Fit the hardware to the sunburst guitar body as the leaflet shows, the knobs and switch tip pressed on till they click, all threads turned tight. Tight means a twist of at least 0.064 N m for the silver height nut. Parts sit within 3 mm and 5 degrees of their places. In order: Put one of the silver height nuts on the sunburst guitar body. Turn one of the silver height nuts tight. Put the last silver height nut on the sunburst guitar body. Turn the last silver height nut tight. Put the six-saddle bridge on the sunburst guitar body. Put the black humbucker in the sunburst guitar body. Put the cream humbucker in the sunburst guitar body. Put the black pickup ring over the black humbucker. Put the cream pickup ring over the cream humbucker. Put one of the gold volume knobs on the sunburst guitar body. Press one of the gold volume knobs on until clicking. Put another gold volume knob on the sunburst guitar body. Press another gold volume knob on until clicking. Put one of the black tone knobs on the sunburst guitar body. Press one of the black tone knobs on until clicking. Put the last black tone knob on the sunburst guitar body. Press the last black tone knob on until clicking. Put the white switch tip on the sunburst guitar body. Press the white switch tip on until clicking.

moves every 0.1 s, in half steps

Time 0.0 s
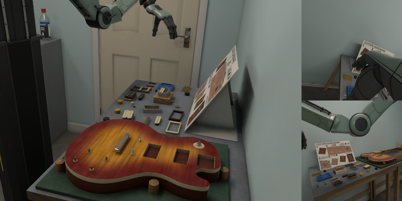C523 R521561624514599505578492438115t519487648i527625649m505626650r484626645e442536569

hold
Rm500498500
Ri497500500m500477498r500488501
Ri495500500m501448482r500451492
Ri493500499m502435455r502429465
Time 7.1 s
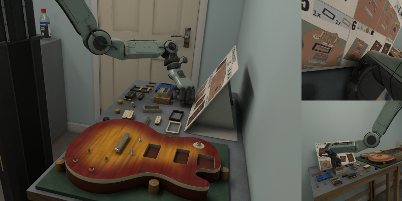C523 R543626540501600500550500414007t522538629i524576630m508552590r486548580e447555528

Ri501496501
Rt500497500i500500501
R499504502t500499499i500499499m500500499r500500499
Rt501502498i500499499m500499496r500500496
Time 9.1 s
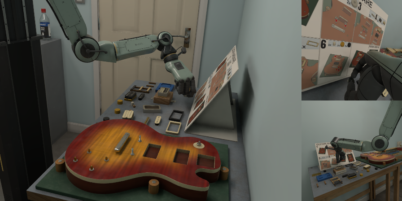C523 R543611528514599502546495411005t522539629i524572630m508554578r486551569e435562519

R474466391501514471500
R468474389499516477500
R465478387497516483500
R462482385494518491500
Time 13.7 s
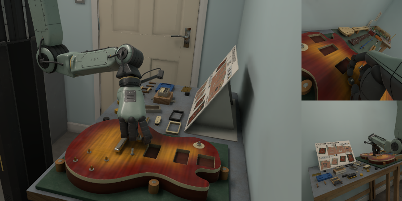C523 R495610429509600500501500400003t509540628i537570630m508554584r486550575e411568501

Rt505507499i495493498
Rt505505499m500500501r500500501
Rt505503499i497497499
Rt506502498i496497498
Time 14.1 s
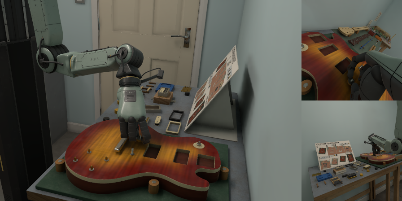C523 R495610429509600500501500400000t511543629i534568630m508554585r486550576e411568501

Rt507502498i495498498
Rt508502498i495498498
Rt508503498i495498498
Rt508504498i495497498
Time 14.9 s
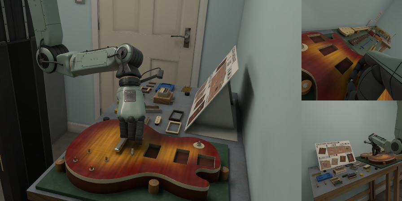C523 R495610429509600500501500400005t522538629i524572630m508554586r486550577e411568501

Rt501497499i499505500
Rt497498500i503504500
Rt491500500i508500500
R500500500t487503500i512496500
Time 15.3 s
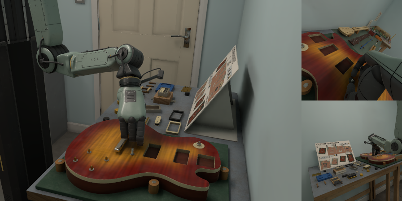C523 R495610429509600500501500400010t520536628i527576630m508554586r486550577e411568501

Rt488504500i510495500
Rt494505500i505494500
Rt500506500i499494499
Rt504507499i496493498
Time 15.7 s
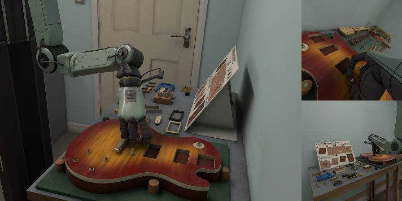C523 R495610429509600500501500400001t509541628i536569630m508554586r486550577e411568501

Rt506505499
Ri497496499
Rt506503499i497497499
Rt506503498i495497498
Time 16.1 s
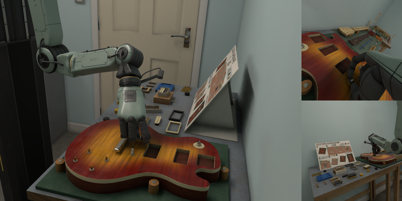C523 R495610429509600500501500400000t512542629i534568630m508554586r486550577e411568501

Rt507503498i495498498
Rt508503498i494498498
Rt509504498i495497498
Rt508504497i495496498
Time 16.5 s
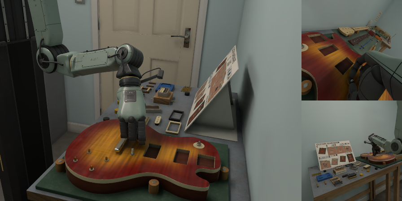C523 R495610429509600500501500400005t518539630i527571631m508554586r486550577e411568501

Rt507505497
Rt503500499i498500500
Rt502498499i500503500
Rt501497499i499505499
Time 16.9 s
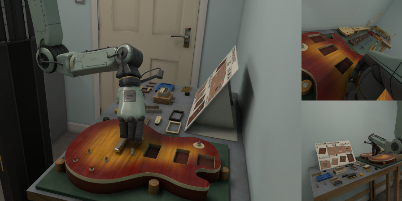C523 R495610429509600500501500400005t523538629i524572630m508554586r486550577e411568501

Rt499497500i501504500
Rt493499500i506502500
Rt488501500i511498500
Rt487504500i512495500
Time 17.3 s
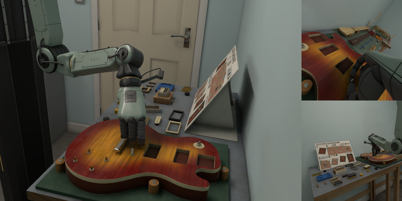C523 R495610429509600500501500400009t517536628i530575630m508554586r486550577e411568501

Rt491505500i507494500
Rt498506500i501494499
Rt503507499i497493498
Rt505507499i495493498
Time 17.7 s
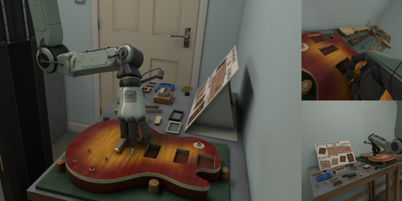C523 R495610429509600500501500400000t510543628i535568629m508554586r486550577e411568501

Rt505504499i497496499
Ri496497499
Rt506503498i496497498
Rt507502498i495498498
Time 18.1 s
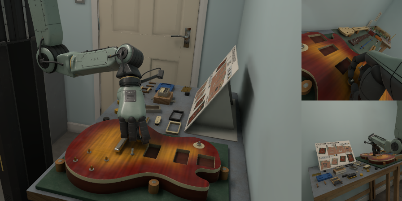C523 R495610429509600500501500400001t512541630i533569631m508554586r486550577e411568501

Rt508503498i495498498
Rt509503497i495497497
Rt508504497i495497498
Rt507504498
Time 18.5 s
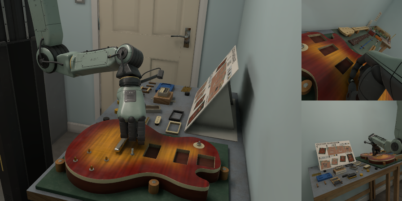C523 R495610429509600500501500400004t520539629i526571631m508554586r486550577e411568501

hold
Rt503498500i499502500
Rt502497499i499505499
hold
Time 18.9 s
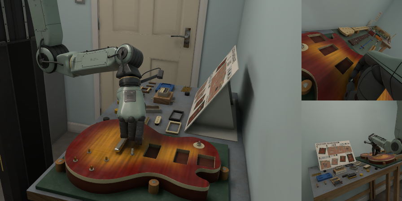C523 R495610429509600500501500400007t523537629i524573630m508554586r486550577e411568501

Rt496498500i504503500
Rt489500500i509499500
Rt486503500i512495500
Rt489505500i509494500
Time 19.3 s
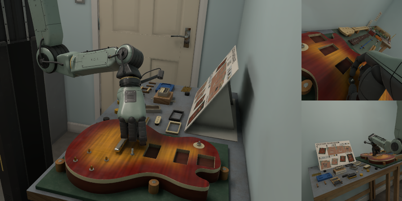C523 R495610429509600500501500400008t514536628i532574630m508554586r486550577e411568501

Rt496506500i504494500
Rt502507500i499494499
Rt505507499i496493498
Rt505505499
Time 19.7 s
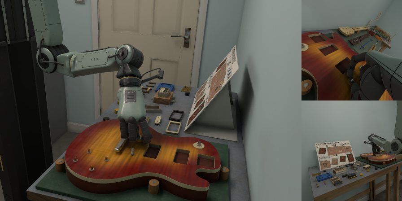C523 R495610429509600500501500400000t511543629i535567629m508554586r486550577e411568501

Rt505503499i497497499
Rt506503498i496497498
Rt506502498i495498498
Rt507503498i494498498
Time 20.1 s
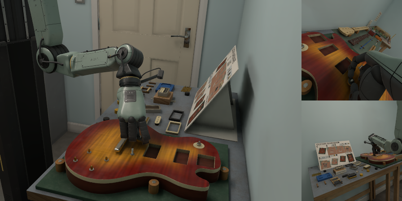C523 R495610429509600500501500400000t512541629i533568630m508554586r486550577e411568501

Rt508503498i494498498
Rt508503498i495497498
Rt508504498i496496498
Rt507505497i498496498
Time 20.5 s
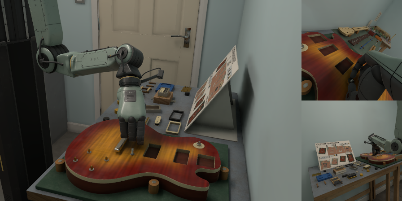C523 R495610429509600500501500400005t520538630i525571631m508554586r486550577e411568501

Rt503500499i498501500
Rt502498499i499504500
Rt501497499i499505500
Rt498498500i502504500
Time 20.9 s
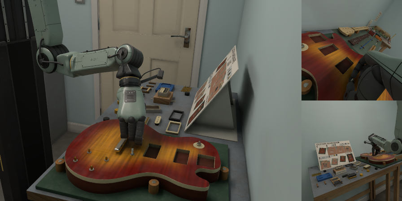C523 R495610429509600500501500400008t524537628i524574630m508554586r486550577e411568501

Rt492499500i507501500
Rt487502500i512497500
Rt487504500i511495500
Rt492505500i506494500
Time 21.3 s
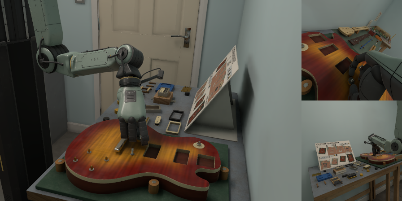C523 R495610429509600500501500400008t514537628i533574630m508554586r486550577e411568501

Rt499506500i500493499
Rt504507499i496493498
Rt506507499i496493498
Rt505504499i497496499
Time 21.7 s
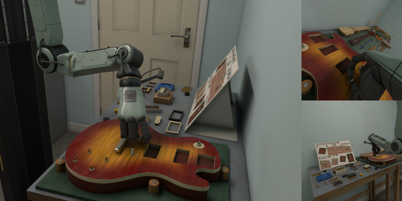C523 R495610429509600500501500400000t510543629i535568630m508554586r486550577e411568501

Rt506503499i497497498
Rt506503498i495497498
Rt508503498i495498498
Rt508503497i494497497
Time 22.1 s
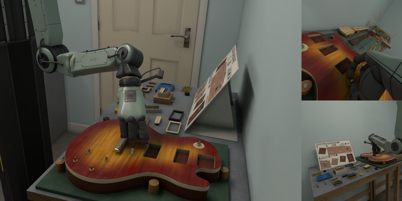C523 R495610429509600500501500400002t514540630i532570631m508554586r486550577e411568501

Rt508504497i494497497
Rt508504497i495497497
Ri497496498
Rt505505498
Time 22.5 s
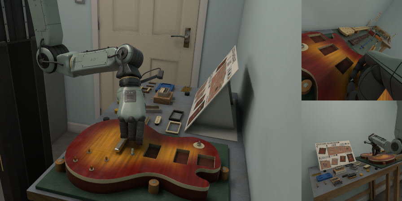C523 R495610429509600500501500400005t521539629i525572631m508554586r486550577e411568501

Rt502498500i499502500
Rt502497500i499505500
Rt500497500i500505500
Rt495498500i505503500
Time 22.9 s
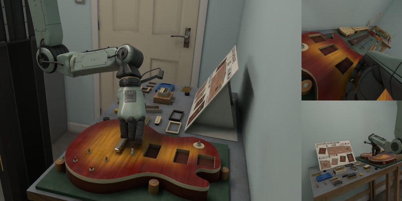C523 R495610429509600500501500400009t523536629i524575630m508554586r486550577e411568501

Rt489500500i510498500
Rt486503500i512495500
Rt490505500i508494500
Rt497506499i503494499
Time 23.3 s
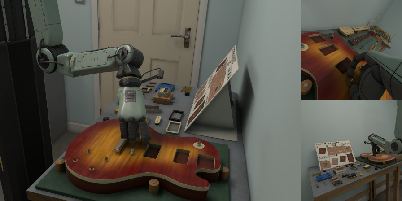C523 R495610429509600500501500400005t510538629i536572631m508554586r486550577e411568501

Rt503507499i498493498
Rt505507499i496493498
Rt505504500
Rt505503499i497497499
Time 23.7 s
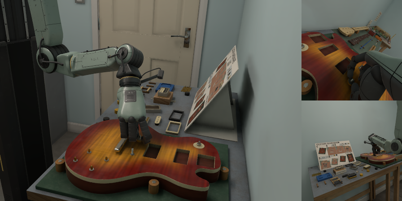C523 R495610429509600500501500400000t511543629i535567630m508554586r486550577e411568501

Rt506503498i496498498
Rt507502498i495498498
Rt507503498i494498498
Rt508503498i494498498
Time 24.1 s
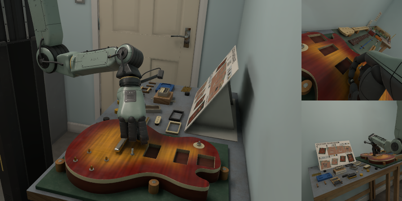C523 R495610429509600500501500400002t514540629i532569631m508554586r486550577e411568501

Rt508504498i495497498
Rt508504498
Ri498496498
Rt503499499i498501500
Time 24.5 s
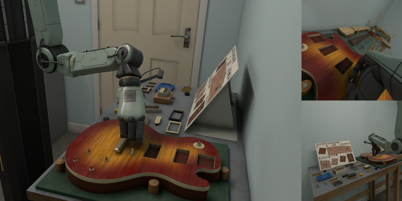C523 R495610429509600500501500400005t522538630i525571631m508554586r486550577e411568501

Rt502498499i499504500
Rt501497499i499505500
Rt497498500i503504500
Rt491500500i508500500
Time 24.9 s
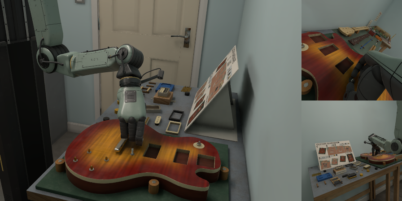C523 R495610429509600500501500400010t523536629i524576631m508554586r486550577e411568501

Rt487503500i512496500
R500500500t487504500i510495500
Rt494505500i505494499
Rt500506499i499494498
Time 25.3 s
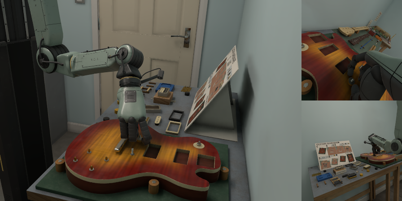C523 R495610429509600500501500400004t509540629i537571630m508554586r486550577e411568501

Rt505507499i496493498
Rt506505499
Ri497496499
Rt506503498i497497498
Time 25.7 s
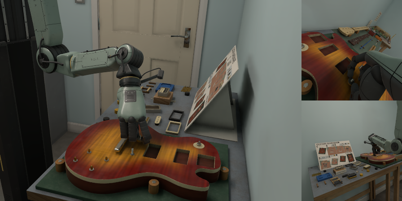C523 R495610429509600500501500400000t511542629i535568630m508554586r486550577e411568501

Rt506503498i495497498
Rt507503498i494497498
Rt508503498i494497498
Rt508504497i495497498
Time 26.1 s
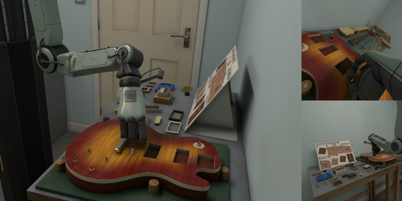C523 R495610429509600500501500400004t516539630i529571631m508554586r486550577e411568501

Rt508505497i496496498
Rt506505497
Rt503500499i498500499
Rt502498499i499503499
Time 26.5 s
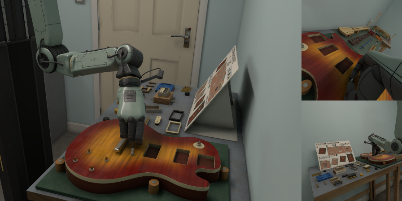C523 R495610429509600500501500400005t522538629i524571631m508554586r486550577e411568501

Rt501497499i499505499
Rt499497500i501504500
Rt493499500i506502500
Rt488501500i511498500
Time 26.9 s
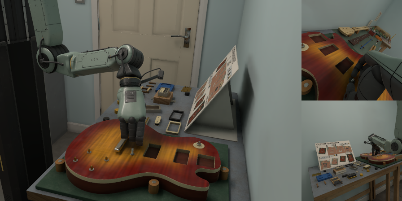C523 R495610429509600500501500400010t522536628i526576630m508554586r486550577e411568501

Rt487504500i512495500
Rt491505500i507494500
Rt498506500i501494500
Rt503507500i497493499
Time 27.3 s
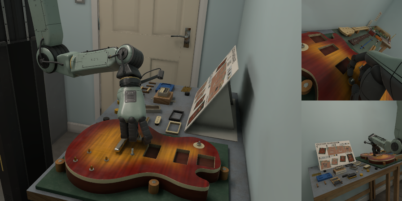C523 R495610429509600500501500400002t509541628i537570630m508554586r486550577e411568501

Rt505507499i496493498
Rt505504499
Rt505503499i496497498
Rt506502498i495498498
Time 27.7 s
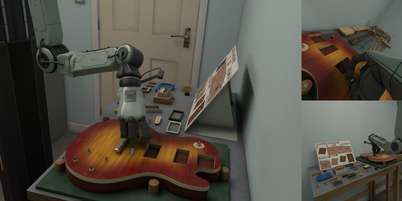C523 R495610429509600500501500400000t511543629i535567630m508554586r486550577e411568501

Rt507502498i495498498
Rt508503498i495498498
Rt508503498i495497498
Rt508504498i495497498
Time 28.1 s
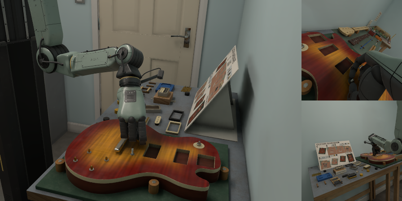C523 R495610429509600500501500400003t517540629i529571631m508554586r486550577e411568501

Rt507504498
Rt506505498i498496498
Rt503498499i498502499
Ri499505499
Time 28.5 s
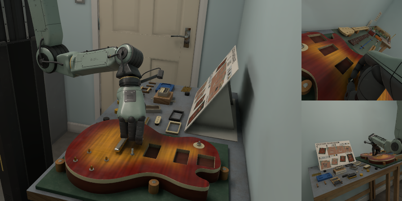C523 R495610429509600500501500400006t522538629i524572631m508554586r486550577e411568501

Rt501497499
Rt496498500i504503500
Rt490500500i509499500
Rt486503500i512495500
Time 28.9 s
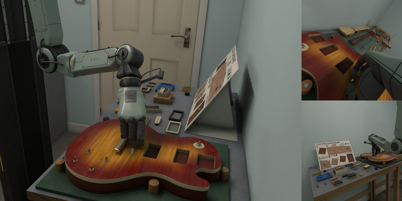C523 R495610429509600500501500400010t519536628i528576630m508554586r486550577e411568501

Rt489505500i509494500
Rt496505500i504494500
Rt502506500i499494499
Rt505507499i496493498
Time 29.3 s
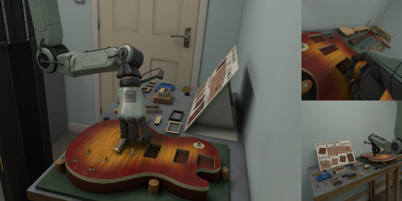C523 R495610429509600500501500400000t510542628i536569630m508554586r486550577e411568501

Rt505505499
Ri497497499
Rt506503498i496497498
Rt507502498i495498498
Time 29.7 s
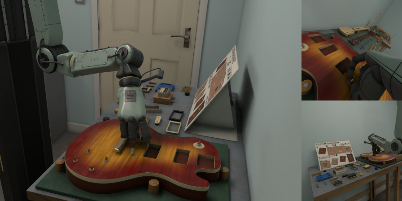C523 R495610429509600500501500400000t512542629i534568630m508554586r486550577e411568501

Rt508502498i495498498
Rt508503498i494498498
Rt508504498i495497498
Rt507505498i495496498
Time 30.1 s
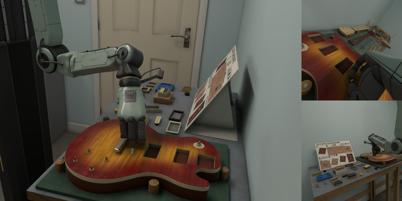C523 R495610429509600500501500400005t519539630i527571631m508554586r486550577e411568501

Rt506505497
Rt503500499i498500500
Rt502498499i500504500
Rt501497499i500505499
